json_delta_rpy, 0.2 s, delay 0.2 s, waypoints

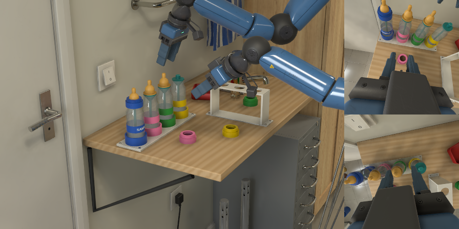R 660 -61 222, 33 -12 -94, -34 -94 0, 46. L 523 106 178, 72 -26 -64, -34 -94 0, 29. Base. Camera 260 1647 731, 20 -91 -37, -98 -21 -2

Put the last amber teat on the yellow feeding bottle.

{"right": {"position": {"x": -22.2, "y": -86.6, "z": 10.0}, "rotation": {"roll": 0.3, "pitch": 0.9, "yaw": -0.1}}, "left": {"position": {"x": -0.4, "y": 0.0, "z": 0.0}}}
